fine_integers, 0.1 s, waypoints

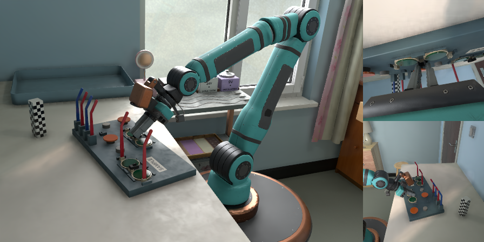R 453 157 45, 71 29 -64, -38 93 0, 14. Camera 545 1182 539, -21 -89 -40, -98 21 4
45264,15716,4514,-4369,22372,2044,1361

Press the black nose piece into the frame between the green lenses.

45469,15807,2510,-4434,22678,2002,40
